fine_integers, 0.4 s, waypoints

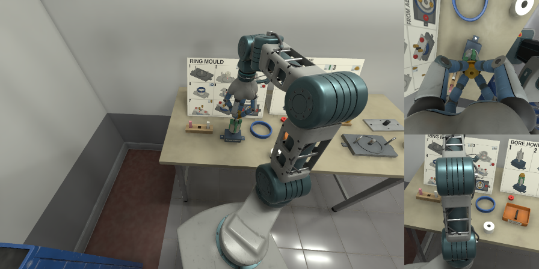R 476 -154 177, 0 1 -100, -70 72 1, 25, tips 0 -22 155, 22 0 156, 0 22 156, -22 0 155. Camera 14 141 653, 62 -18 -77, -28 -96 0
47554,-15361,17747,11824,-29105,-118,2542,0,-2199,15538,2212,0,15574,0,2243,15595,-2228,0,15546

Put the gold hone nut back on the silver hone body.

47538,-15429,17250,11972,-29070,-63,1043,0,-1298,15136,412,200,14674,0,267,14541,-427,200,14646
